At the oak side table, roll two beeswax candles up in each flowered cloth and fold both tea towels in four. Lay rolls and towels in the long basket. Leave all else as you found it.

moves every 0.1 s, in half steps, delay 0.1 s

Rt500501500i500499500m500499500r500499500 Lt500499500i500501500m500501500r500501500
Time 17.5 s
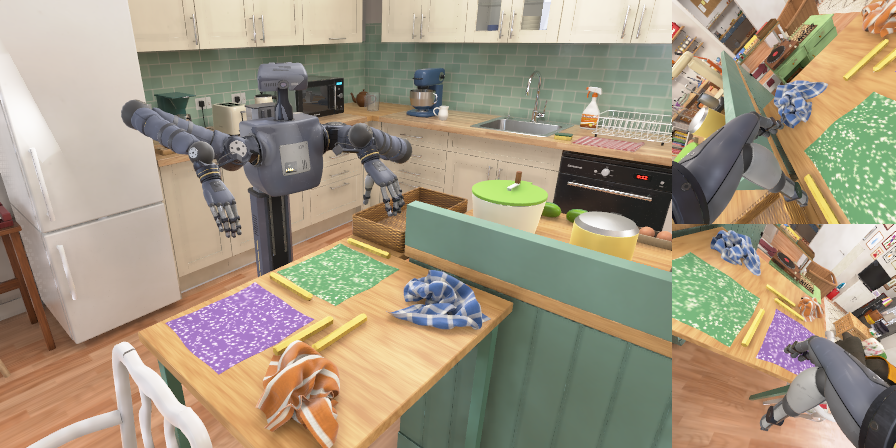C524 R419634553500600500559500419096t515488623i521606624m504606625r487607622l472604602e340563615 L530626565500600500441500581096t515512623i521394624m504394625r487393622l472396602e555605650

R506500497500496500500t500509501i500491501m500491500r500491500l500493504 L500500503500504500500t500491501i500509501m500509500r500509500l500507504
R517500492500488500500t500512501i500487501m500488500r500488500l500491505 L498500507501510501500t500488501i500513501m500512500r500512500l500509505
R529500487500478500500t500515501i500486501m500488500r500488500l501491504 L498500510504516502500t500485501i500514501m500512500r500512500l501509504
R539502480500470500500t500513500i500488500m500488500r500488500l501490504 L498502516504524502500t500487500i500512500m500512500r500512500l501510504
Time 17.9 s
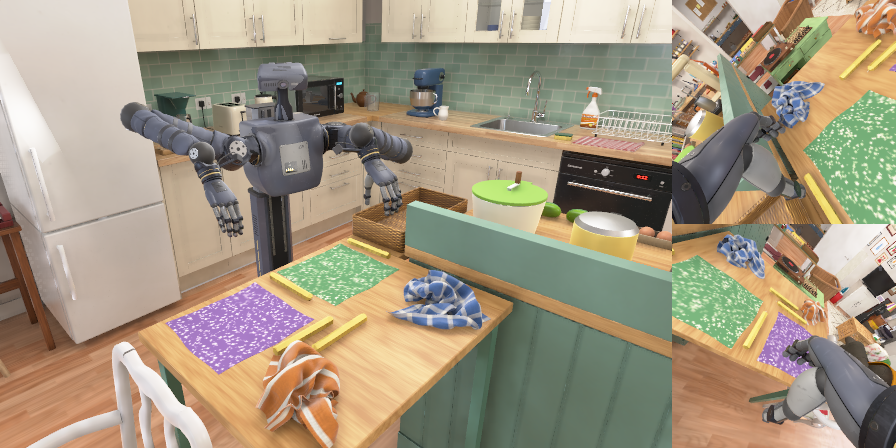C524 R422634551500600500564500423082t515498624i521594625m504596625r487596622l472597606e340565613 L529625566499600501445499584082t515502624i521406625m504404625r488403622l472403606e556605651

R543502476500466500500t500512500i500489500m500488500r500488500l500492502 L497504517504528502500t500488500i500511500m500512500r500512500l500508502
R545502477500464500500t500513500i500490500m500488500r500488500l500487502 L497506517506528503500t500487500i500511500m500512500r500512500l500513502
R542504480500466500500t500512500i500489500m500488500r500488500l500487500 L497506517506528503500t500488500i500512500m500512500r500512500l500513500
R537506481500468500500t500503500i500498500m500499500r500494500l500494500e521556447 L497506517504526502500t500497500i500502500m500501500r500506500l500506500
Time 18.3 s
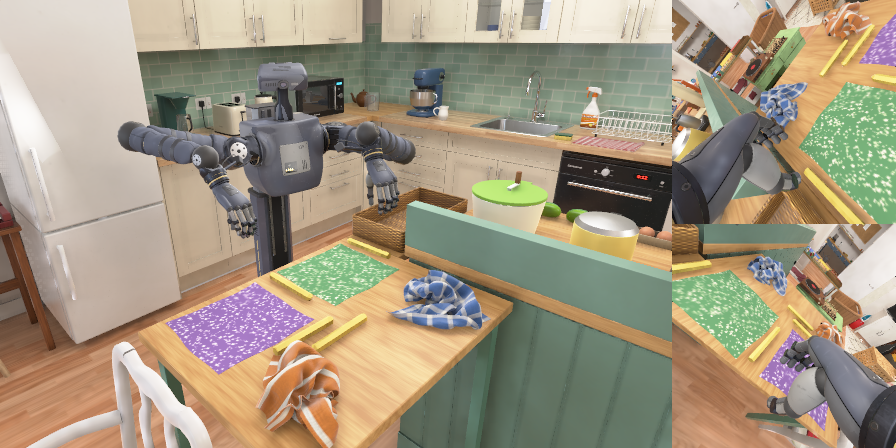C524 R432635546500600501584501445048t515516625i521578626m504579625r488579622l473580610e342582596 L529627570499600505466494594048t515484625i521422626m504421625r488420622l473420610e560607655

R535504481499470499500t500498500i500498500m500498500r500499500l500501500e527524458 L497508517504526502500t500502500i500502500m500501500r500501500l500500499
R537504481499468499500t500502500i500497500m500495500r500497500l500498500e534486466 L497510517504528502500t500498500i500503500m500505500r500503500l500502500
R540506481500466500500m500495500e542466466 L497512517504528502500i500504500m500505500
R540508481500466500500m500496500 L495512518504528502500m500504500
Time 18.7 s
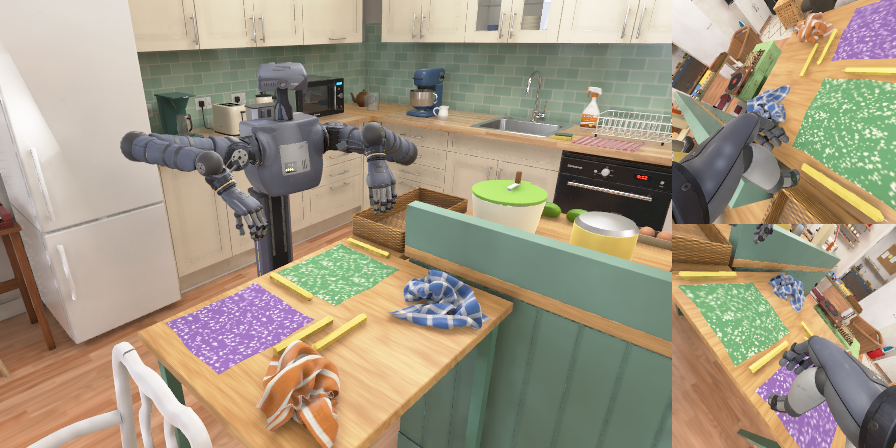C524 R439636542500600500594500465043t515517625i521575626m504576625r488576622l472578609e347583590 L528629574500600508484492598043t515483625i521426626m504424625r488424622l473422609e562609658

R539510483499464499500t501514497i500491498m500496499 L495514518504528502500t501486497i500508498m500503499
R536512483499464499500t500501500i500499500m500499500 L495516515504528502500t500499500i500500499m500501500
R535512481500466500500 L495516515504528499500i500498500
R533512483500466500500 L495518518504528499500
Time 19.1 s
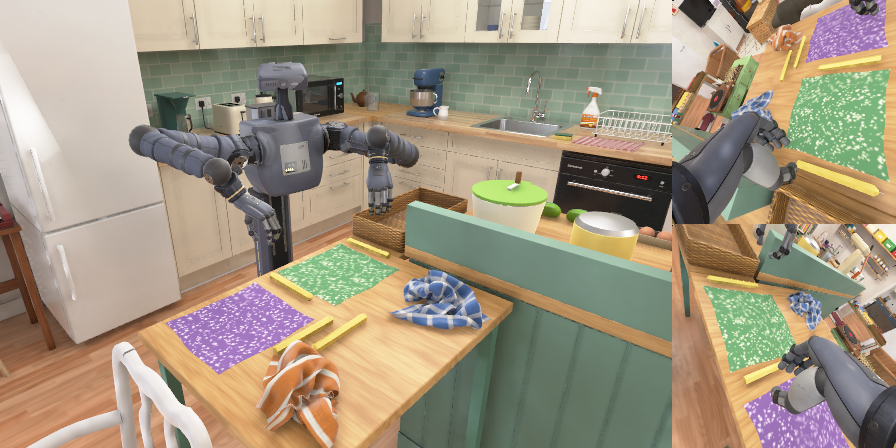C524 R448638537499600500600501494034t515523624i521571625m504573625r488574622l472576609e361576580 L527632578502599512509488599035t515477624i521428625m504427625r488426622l473424609e564612661

R533512485499464499500i500502500 L495520518504528502500
R532514487499464499500 L495518515504528502500
R529514487500466500500 L495518515504528499500
R526516487500466500500 L494524517504528499500
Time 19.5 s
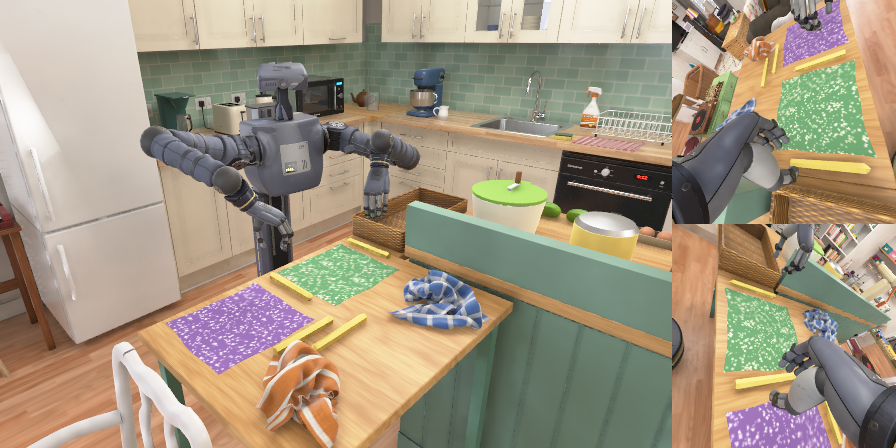C524 R455641534500600500598500518038t515520624i521573625m504573625r488574622l472576609e369577574 L526636581504599514527485595038t515480624i521427625m504427625r488426622l473424609e565615663

R524520488500464500500 L494528517506530500500
R523524489500464500500 L494534517503530500500
R523530489500466500500 L495542515503528500500
R520536492499466499500 L495546515504528499500
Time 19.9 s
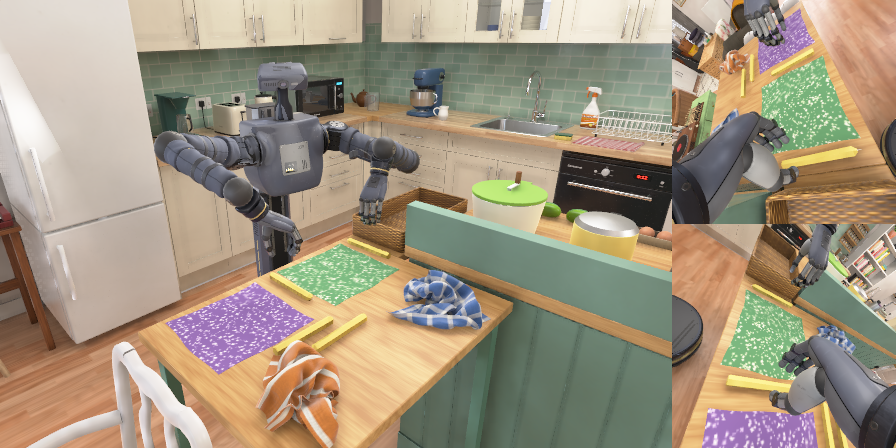C524 R460646531500600500590500544038t515520624i521573625m504573625r488574622l472576609e381579568 L525643585508598515548483586038t515480624i521427625m504427625r488426622l473424609e565618664

R519538493499466499500 L494546514503528497500e501514507
R516538493500468500500e563504488 L493544513501524499500
R513532496500474500500e567488492 L494540511501520499500
R509522497499480501500e551486499 L498532510501516499500
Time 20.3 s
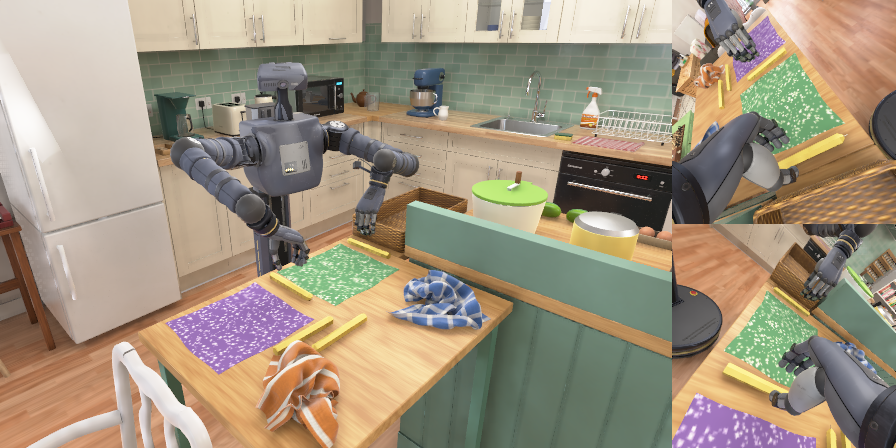C524 R464655529500600500574500567038t515520624i521573625m504573625r488574622l472576609e397582563 L524654588513598515565480573038t515480624i521427625m504427625r488426622l473424609e565623666

R504514499499486501500e535492500 L500520506501512499500
R501506499e517496501
Re503500500
L499498501
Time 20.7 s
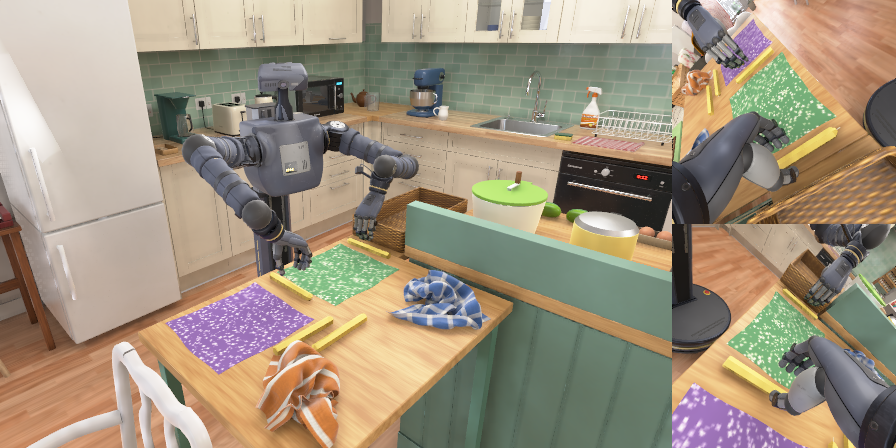C524 R465657529500600500570500571038t515520624i521573625m504573625r488574622l472576609e402581563 L524657589515598515569479569038t515480624i521427625m504427625r488426622l473424609e565625667

hold
hold
R500502500 L500502500
R499506501 L500506500
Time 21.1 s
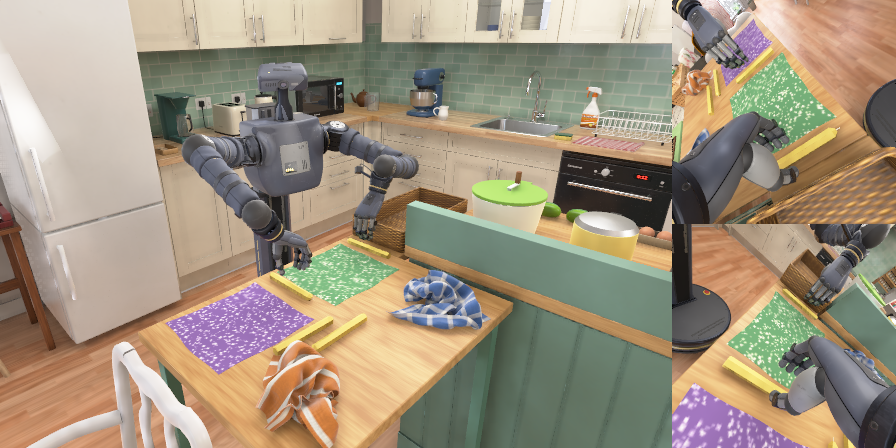C524 R465657529500600500570500571038t515520624i521573625m504573625r488574622l472576609e402581563 L524657589515598515569479570038t515480624i521427625m504427625r488426622l473424609e565625667

R497508503 L500510500499500501500
R499506501 L500510500
L500510500499500501500
R500500500 L500510500
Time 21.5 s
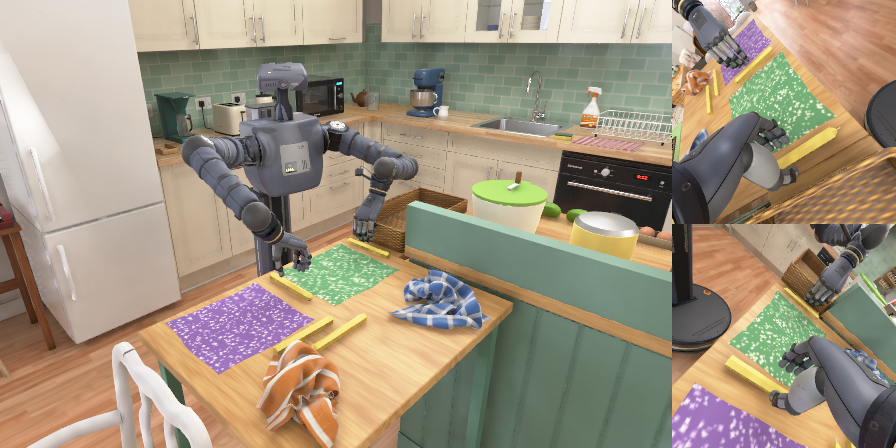C524 R465658529500600500570500571038t515520624i521573625m504573625r488574622l472576609e401582563 L524659589514598514569480570038t515480624i521427625m504427625r488426622l473424609e565626667

L500510500499500501500
L500510500
L500508500
hold
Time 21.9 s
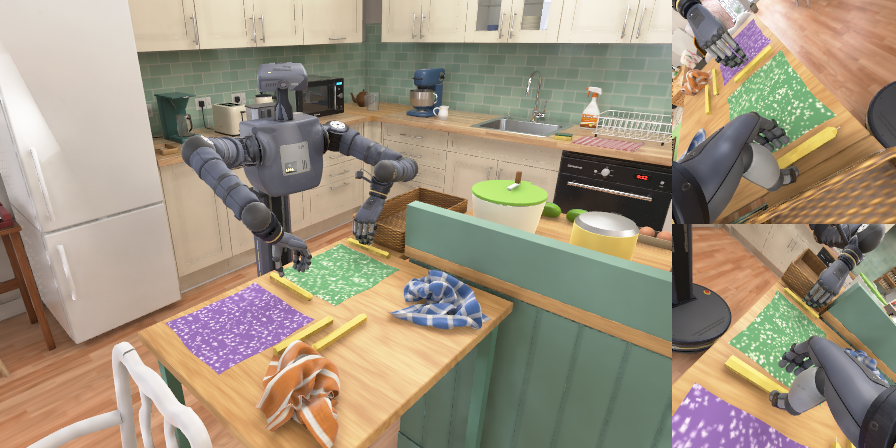C524 R465658529500600500570500571038t515520624i521573625m504573625r488574622l472576609e401582563 L524661589513598513569481570038t515480624i521427625m504427625r488426622l473424609e565628668

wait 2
Rt500507500i500493500m500493500r500493500l500494500 Lt500493500i500506500m500507500r500507500l500506500
Rt500512500i500488500m500488500r500488500l500488500 Lt500488500i500511500m500512500r500512500l500512500
Rt500512500i500488500m500488500r500488500l500488500 Lt500488500i500512500m500512500r500512500l500512500
Rt500504499i500498499m500499499r500494500l500493500 Lt500498500i500501500m500501500r500506500l500506500
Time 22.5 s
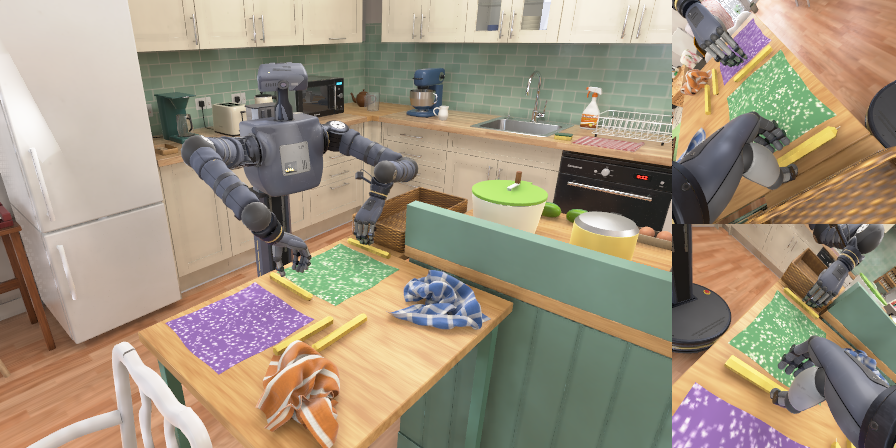C524 R465658529500600500570500571026t515526625i521567626m504567626r488568622l472570609e401582563 L524661589513598513569481570026t515474625i521432625m504433626r488432622l472430609e565628668

Rt500500499i500498500m500498500l500498500 Lt500494498i500503499m500502499r500504500l500504500
Rt500500499i500499500m500499500r500498500l500498500 Lt500499500i500501500m500501500
Rt500505499i500495499m500496499 Lt500496499i500504499m500503499
Rt501510498i500494498m500497499 Lt500494498i500504499m500503499
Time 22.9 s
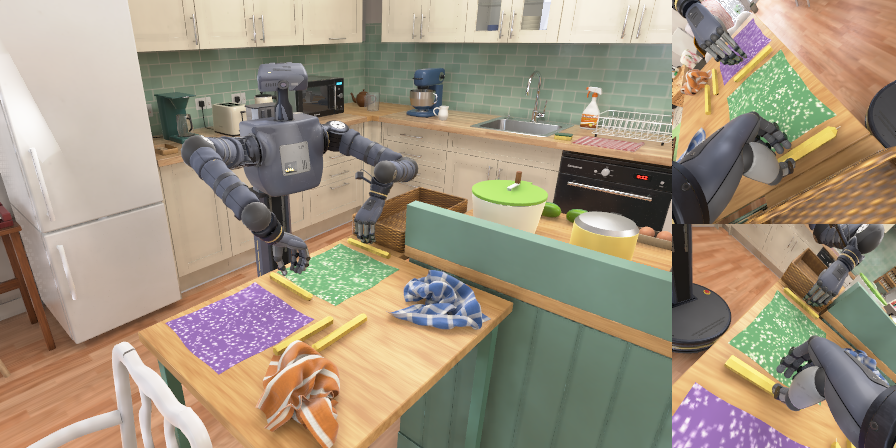C524 R465658529500600500570500571015t515531623i521561625m504561625r488561622l472563609e401582563 L524661589513598513569481570013t515467624i521438625m504438625r488440622l472438609e565628668

Rt500498501i500499500m500499500 Lt501491497i500505499m500503499
Rt500496501i500502501m500501501
Rt500501500i500500501m500499500
Rt500499500i500501500m500501500 Lt499509503i500496501m500498501
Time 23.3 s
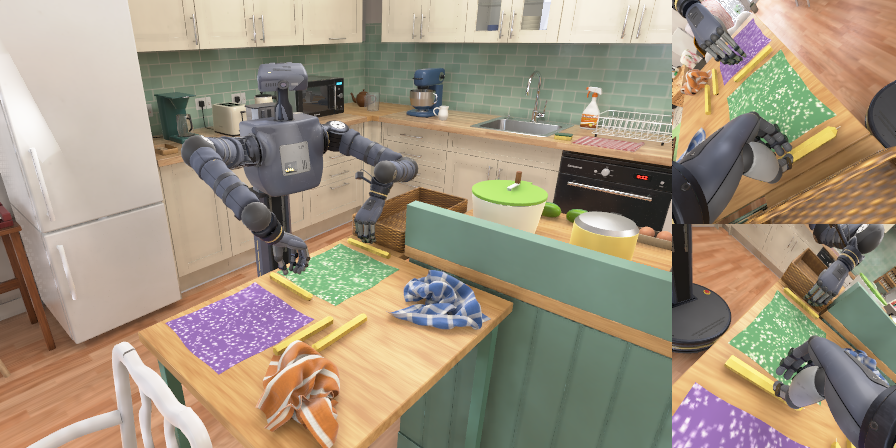C524 R465658529500600500570500571012t515533624i521559625m504560625r488560622l472562609e401582563 L524661589513598513569481570001t516458621i521443624m504442624r488440622l472438609e565628668

Rt500503500i500498500m500499500 Lt499505502i500498501m500499501
Rt500498501i500501500m500501500 Lt499507502i500497501m500499501
Rt500503500i500498500m500499500 Lt500498500i500502500m500501500
Rt500500501i500501500 Lt500501501i500499500m499500500
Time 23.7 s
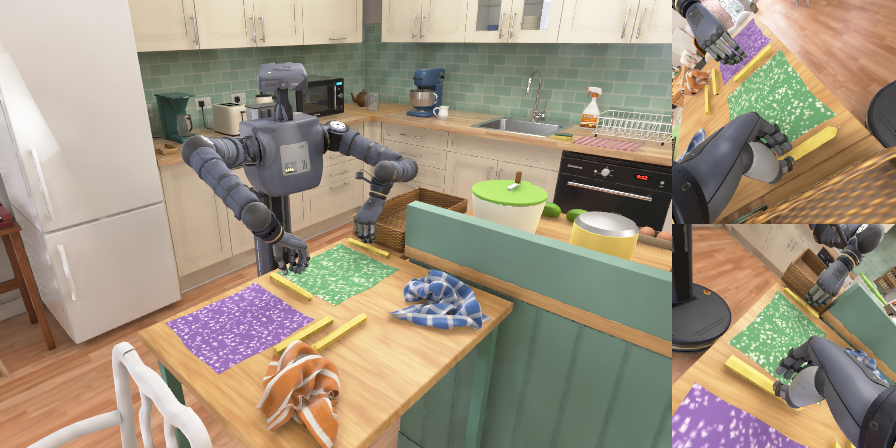C524 R465658529500600500570500571008t515535624i521558625m504559625r488560622l472562609e401582563 L524661589513598513569481570008t515464624i521441625m504441625r488440622l472438609e565628668

Lt500496499i500502499m500501499
Lt500502500i500499500m500500501
Rm500501500 Lt500502501m500500501
R500496500500502500500t500493499i500506500m500507500r500507500l500507500 Lt500511501i500492501m500492500r500492500l500492500
R499490501500504500500t500486499i500514500m500514500r500509499l500513500 L500500500499500501500t500515501i500486501m500486500r500491500l500490500
R499480501499504499500t500487500r500510500l500512500 Lr500490500l500490500
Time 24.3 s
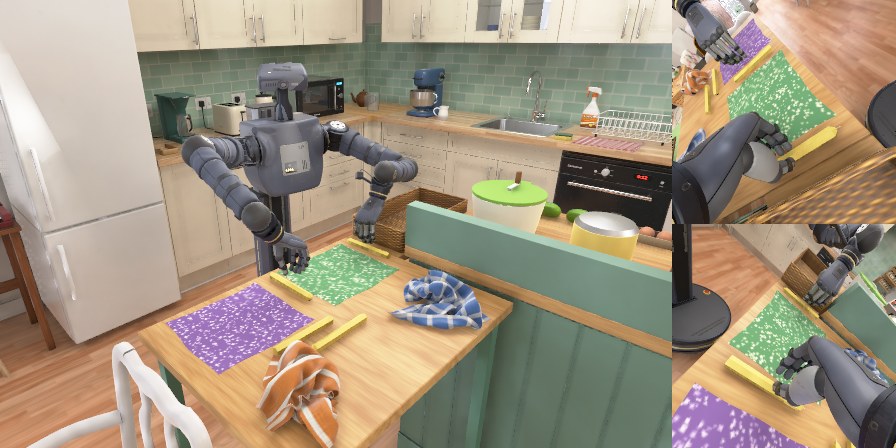C524 R465658529500600500571500571016t515531624i521563625m504563625r488563622l472566609e401581563 L524661589513598513569481570018t515470624i521437625m504437625r488436622l472434609e565628668

R497472503499506499500r500509500e479496501 L499500501499500501500i500493500m500493500r500492500l500492500
R496466501500508500500l500503500e472500502 L499500501499500501500
R497468500500508500500r500503500e477500502 L500500500497500503500
R499472501501506499500 L500502500
